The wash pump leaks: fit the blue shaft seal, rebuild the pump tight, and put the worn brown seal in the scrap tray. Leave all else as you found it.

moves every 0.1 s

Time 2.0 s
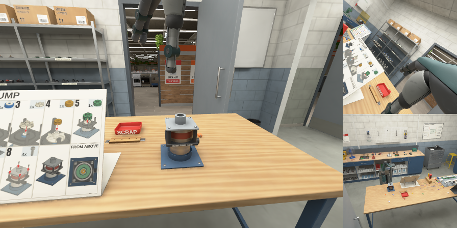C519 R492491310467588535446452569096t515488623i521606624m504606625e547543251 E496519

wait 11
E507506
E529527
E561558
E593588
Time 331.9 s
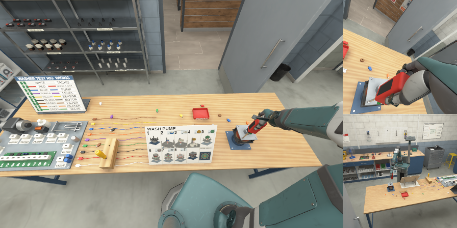C556 R615647335501600499553500585038t518515627i526565623m507570622e569533257 E535556

R504504496
R504499497
R501496499500498498500
R497493501499494496500
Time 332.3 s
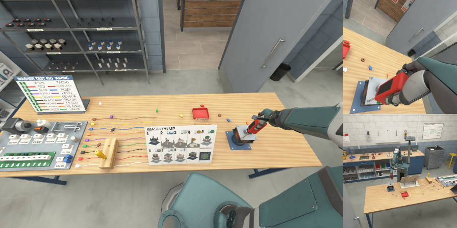C556 R614647334503600498550501586038t519516627i526566623m506570622e567533255 E535556

R495490503498492496500
R494488503499492496500
R492487503499492495500
R491486502499492496500
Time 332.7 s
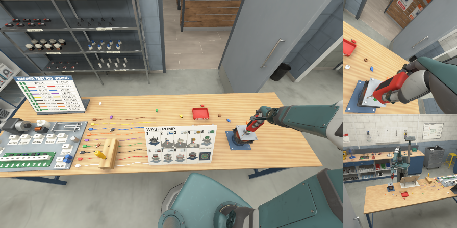C556 R612643336510599496538500592035t529516627i525567624m506566622e566532254 E535556

R493494499499495498500t500537491m500488494
Rt496537491m500488494
Rt495537491m500487493
Rt494537492m499486493
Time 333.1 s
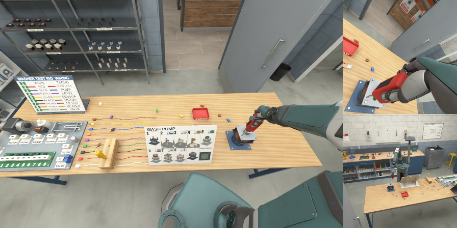C556 R611643336511599496536500593035t530516627i525567624m506566622e565532253 E535556

Rm499485492
Rt494537491
hold
R499500499
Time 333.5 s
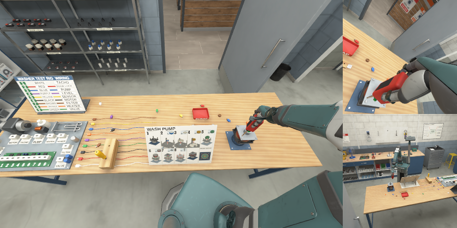C556 R611643336511599496536500593035t528516627i525566624m505566621e565532253 E535556

hold
hold
hold
R501489501
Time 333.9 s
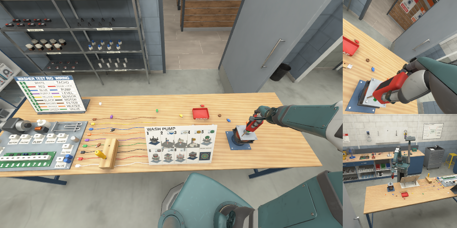C556 R610643335511599496536500593035t528516627i525566624m505566621e565532253 E535556

R501480503
R503481511
R505490521501500501500
R508502533501502502500
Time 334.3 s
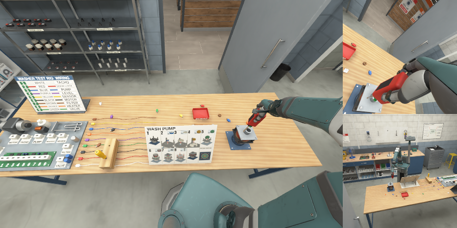C556 R612637342510599497536499593035t528516627i525566624m505566621e564532253 E535556

R509511538502503503500
R508512533502502502500
R506509525502501501500
R502504513
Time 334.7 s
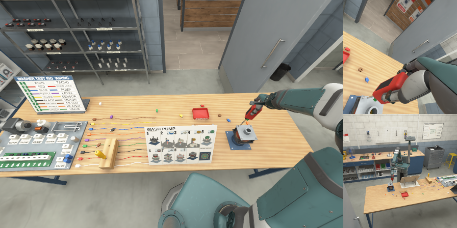C556 R615642355507600498539499592035t528516627i525566624m505566621e570537264 E535556

hold
hold
hold
R500504502498500502500
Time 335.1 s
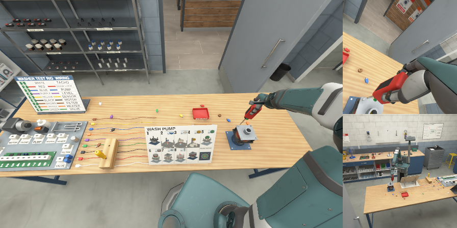C556 R615642355507600498539499592035t528516627i525566624m505566621e570537265 E535556

R500508503497501503500
R500510503
R500508501
R500507499
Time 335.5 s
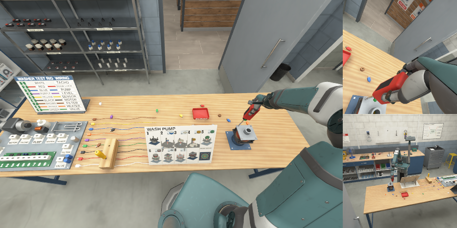C556 R615646356505600496540502592035t528516627i525566623m505565621e572539268 E535556

R500509499
R501512500
R501514500
R501514499
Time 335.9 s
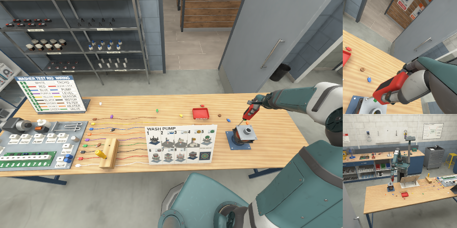C556 R615646357504600496540502592035t528515627i525565623m505564620e573539270 E535556

R502514498499500500500
hold
hold
hold
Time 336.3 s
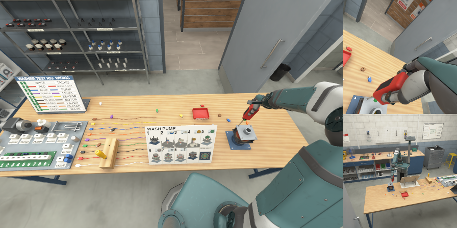C556 R615646357504600496540502592035t528515627i525565623m505564620e573539270 E535556

hold
hold
R502513498
hold
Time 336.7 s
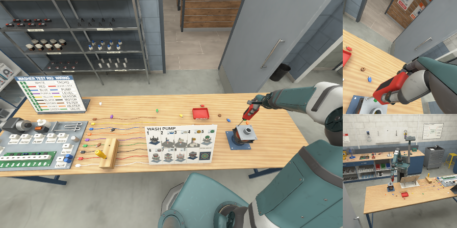C556 R615646357504600496540502592035t528515627i525565623m505564620e573539270 E535556

R502513498
hold
R502513497
R502513495501500499500
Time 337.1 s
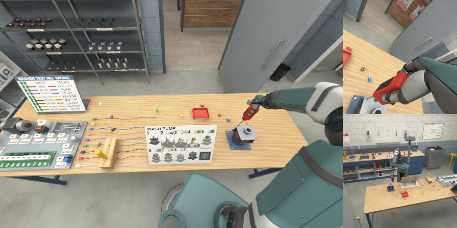C556 R615647357504600496540502592035t528515627i525565623m505564620e573539270 E535556

R501513494502501499500
R502513495
R503513496501501500500
R504513497500501500500
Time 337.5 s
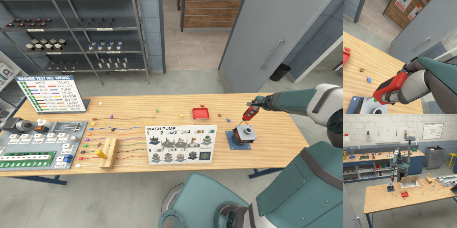C556 R615647356504600499541500591035t528515627i525565623m505564620e572539269 E535556

R504513497500501501500
R504513498500501501500
R504513497500501500500
R504513497500501500500
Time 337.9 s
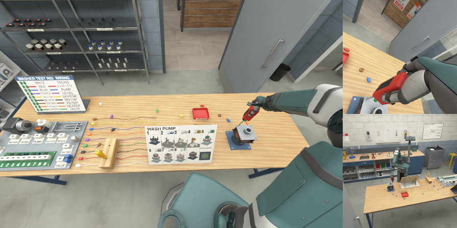C556 R615647356504600499543500590035t528515627i525565623m505564620e572539269 E535556

R504513497500502501500
hold
R504513498500501500500
R504513497500501500500
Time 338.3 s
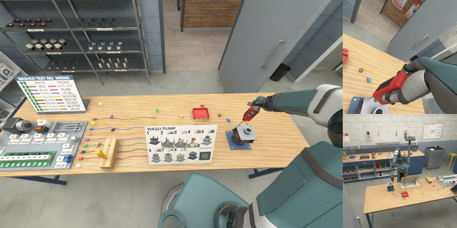C556 R616647356502600499545500589035t528514627i525565623m505564620e573539269 E535556

hold
R504512497500502501500
hold
R510512495
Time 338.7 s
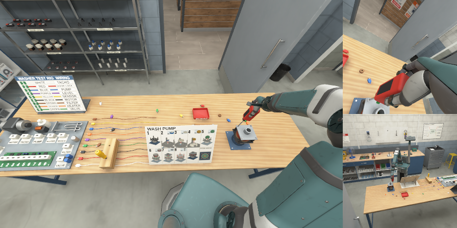C556 R615647356502600500546499589037t518513627i525563622m506567621e573539269 E535556

R510513494499502501500
hold
hold
R509506494
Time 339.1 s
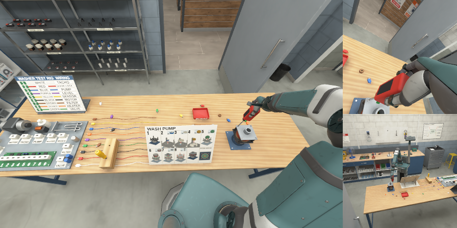C556 R615647356501600500546500589037t518513627i525563622m506567621e573539269 E535556

R508500495499501500500
R506497497499498498500
R502494499498494496500
R499491500498492495500
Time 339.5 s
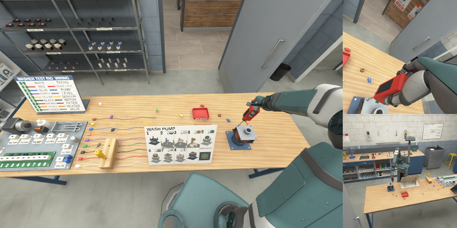C556 R614647355505600498540500592037t520514627i525564623m506567621e571538268 E535556

R497489501498491495500
R495488501498491495500
R493492499498492496500
R496497500499495497500
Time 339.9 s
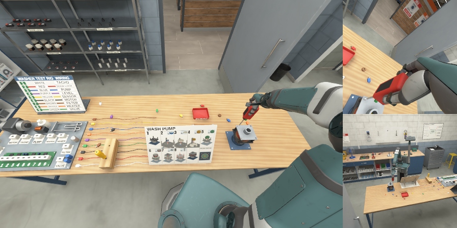C556 R612643356512599497529499596036t524514627i525565623m506566621e570537267 E535556

R499500501499498499500
hold
hold
R498488499
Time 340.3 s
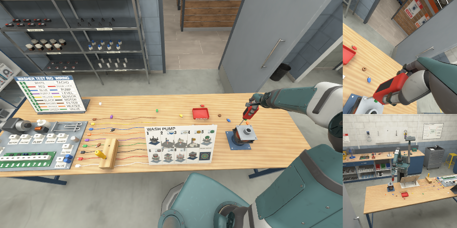C556 R612643356512599496528500596036t524514627i525565623m506566621e569537266 E535556

R495477499500499500500
R484472497500497500500
R472475495500495500500
R459480495500493500500
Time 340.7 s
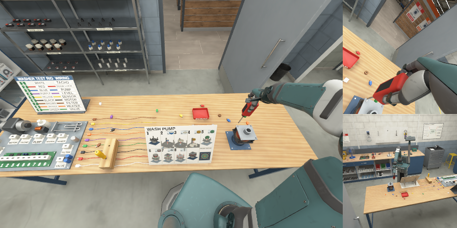C556 R603633355513599497523500597036t524514627i525565623m506566621e565534260 E535556

R450486494500491500500
R446488494499490501500
R444488494499489501500
R444488494500489501500
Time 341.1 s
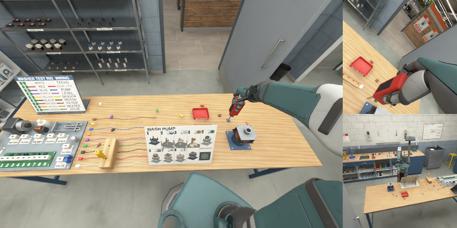C556 R581628352513599499508500600036t524514627i525565623m506566621e558530251 E535556

R444488493500489501500
R443488493499488501500
R442488494499488501500
R442488494499488501500
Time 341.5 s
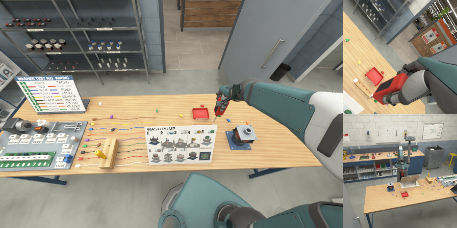C556 R559623349512599501491500600036t524514627i525565623m506566621e553529243 E535556

R442488493499488501500
R442488493499487501500
R442488493499487501500
R442489494499488501500
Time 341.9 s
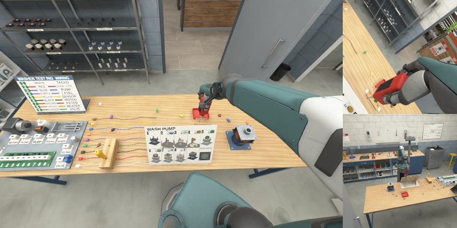C556 R536618346512599502472502596036t524514627i525565623m506566621e552528239 E535556

R441489493499488502500
R441490493499488502500
R441492493499488501500
R441495492499488501500
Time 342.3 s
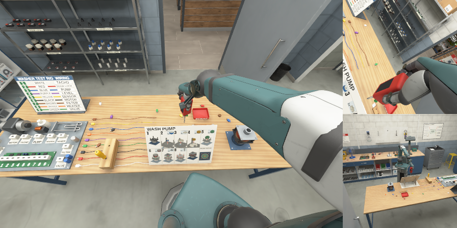C556 R513615344510599502456502590036t524514627i525565623m506566621e550528240 E535556

R441497492499488501500
R440498492500488501500
R440499492500489501500
R441499492499490502500
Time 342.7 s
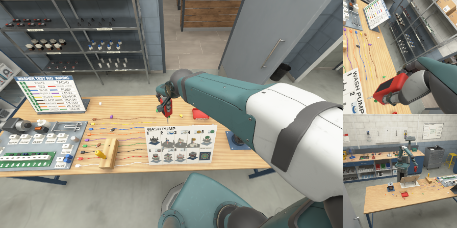C556 R490614341509600503442503581036t524514627i525565623m506566621e546529245 E535556

R441499491499490501500
R441501491499490501500
R441502491500490501500
R442506492500491501500
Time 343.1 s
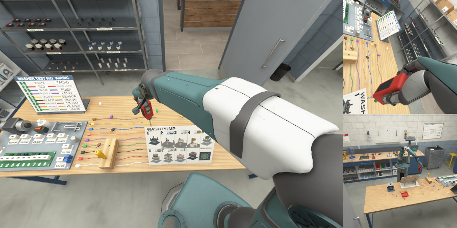C556 R466615338508600504430503572036t524514627i525565623m506566621e538532251 E535556

R443512492499492501500
R446519492499493501500
R448524492500493501500
R450527492500493501500
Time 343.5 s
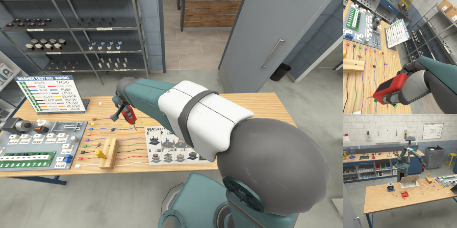C556 R447622336507600503424504565036t524514627i525565623m506566621e526537259 E535556

R452529492500494501500
R453531493500494501500
R453532493500494501500
R453531493500494501500
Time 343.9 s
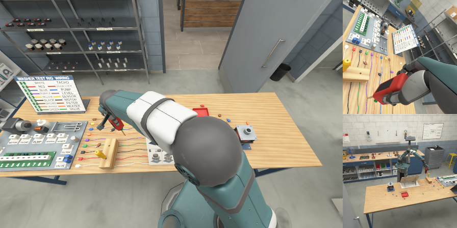C556 R425636333507600503418504557036t524514627i525565623m506565621e512546265 E535556

R453531493500495501500
R453531493500495501500
R453531493500495501500
R454531493501495501500
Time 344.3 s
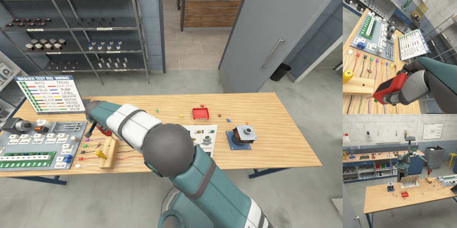C556 R406649330506600503414504550036t524514627i525565623m506565621e498560270 E535556

R456530494501496502500
R464525494500497501500
R473518495500497501500
R485509497
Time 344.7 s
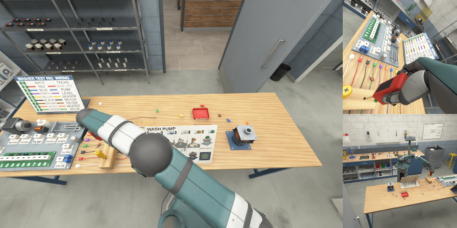C556 R392659328505600504411503546036t524514627i525565623m506565621e488575272 E535556

hold
hold
hold
R500499500
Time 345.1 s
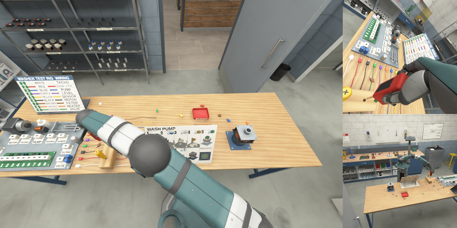C556 R392659328505600504411502546036t524514627i525565623m506565621e487576272 E535556

hold
R501500500
R501502499
R501504499
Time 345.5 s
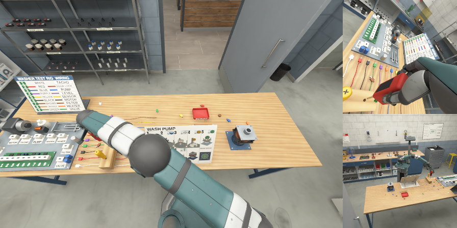C556 R392660328505600504411502546036t524514627i525565623m506565621e487576272 E535556

R501504499
R502504499
R502504499501499500500
R502505499
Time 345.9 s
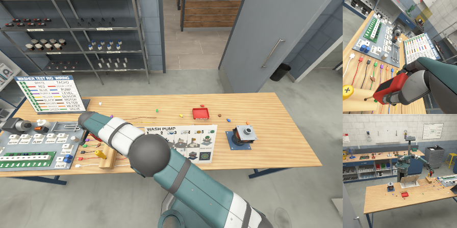C556 R392662328505600505411502545036t524514627i525565623m506565621e487577272 E535556

R501505499500500500500
R501505499
R500504499
R501504499
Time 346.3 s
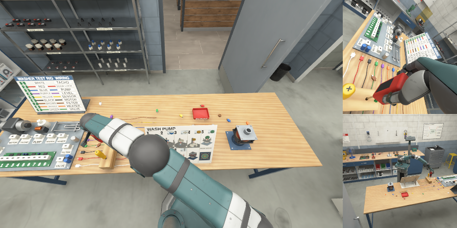C556 R392665328505600505411502545036t524514627i525565623m506565621e487577272 E535556

R500504500
R500504500
hold
hold
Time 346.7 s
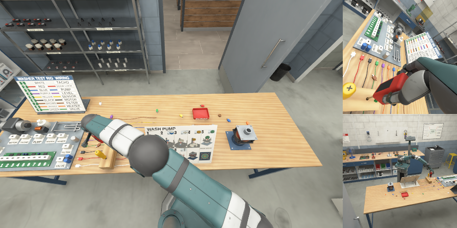C556 R392667328505600505411502545036t524514627i525565623m506565621e486579273 E535556

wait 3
R501498500
hold
hold
R501498500
hold
hold
R501506499
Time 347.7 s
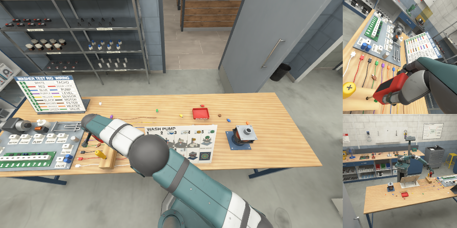C556 R392667328504600505411502545036t524514627i525565623m506565621e486578273 E535556

R500517499
R500525499
R502536500
R502543501
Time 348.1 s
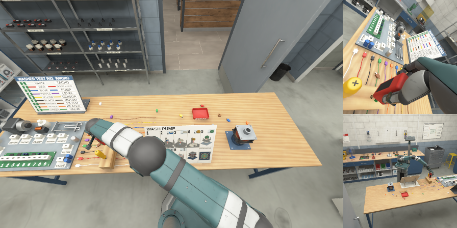C556 R392677328505600505411502545036t525514627i525564623m506565620e485583274 E535556

R500521502
R503505499
hold
hold
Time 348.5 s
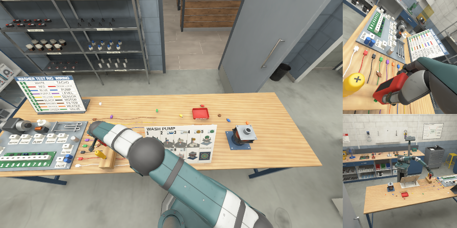C556 R392680328504600505411502545036t525514627i525564623m506565621e483586275 E535556

R499500501500500500500
Rt496532494i498491498m500494498
Rt490504498i499521503m501523505
Rt491508497i499519502m501520504
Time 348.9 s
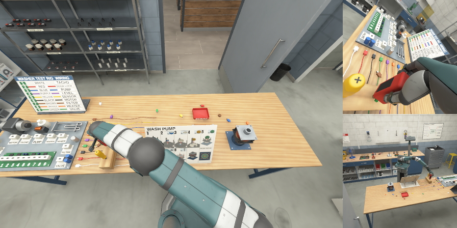C556 R392680328504600505411502545042t521518626i524574625m506576624e484586274 E535556

Rt494509497i499510501m500510502
R501501501t497510497i499502500m500502500
Rt499516497i499492499m500492499
R500500500i500493499
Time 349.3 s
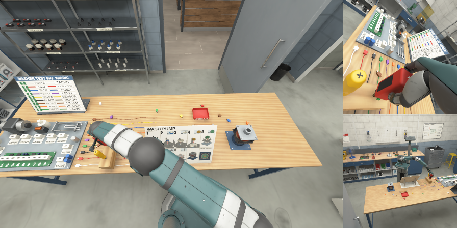C556 R393681328504600505411502545041t517524624i523578625m506581625e484586274 E535556

hold
Rt499511498m500494499
Rm500494499
Rt500512497
hold
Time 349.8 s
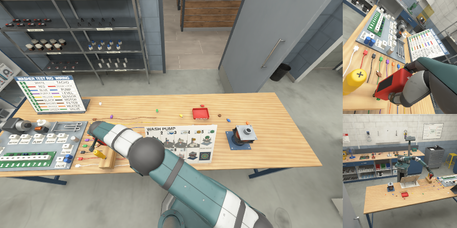C556 R392681328504600505411502545040t516524624i524577625m506580625e484586274 E535556

hold
R500499500502498500500
R500499499504495500500
R499499499504494500500
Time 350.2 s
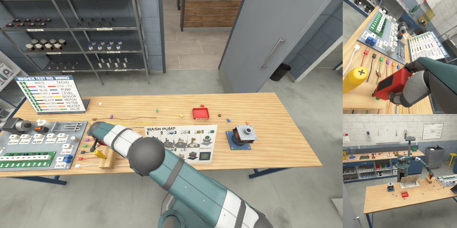C556 R393681328504600509409500541040t517524624i524577625m506580625e484585274 E535556

R499499499504495499500
R499499499504495499500
R499499499504494499500
R499499498504494499500
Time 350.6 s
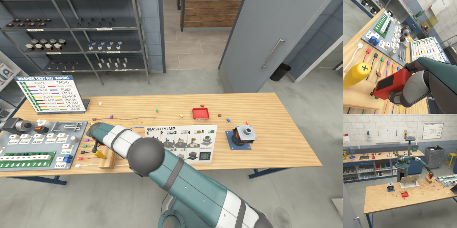C556 R392681328505599514406500534040t517524624i524577625m506581625e484585274 E535556

R499499498504494499500
R500499499504495499500
R500499499504495499500
R500499498504494499500
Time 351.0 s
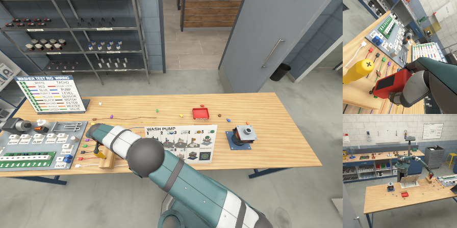C556 R392681327506598520404500526040t517524624i524577625m506581625e484585273 E535556

R499499498504494499500
R499499499504494499500
R500499499505495500500
R501499499505495500500
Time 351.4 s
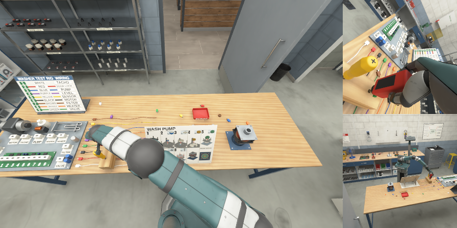C556 R392680327505596526402500519040t517524624i524577625m506581625e484584272 E535556

R500499499504495499500
R499499499503497499500
R500499500t501511498i499495500
hold
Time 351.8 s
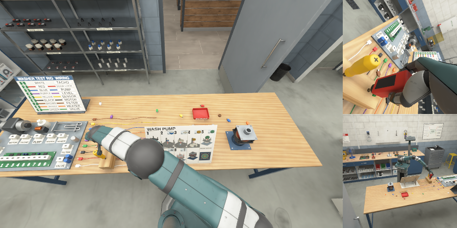C556 R392680327505595530401501515040t517524624i524577625m506581625e484583272 E535556

hold
hold
Rt501509498i499497500m500495499
Rt500503500i500499500m500498500
Rt500499500i500501500m500501500
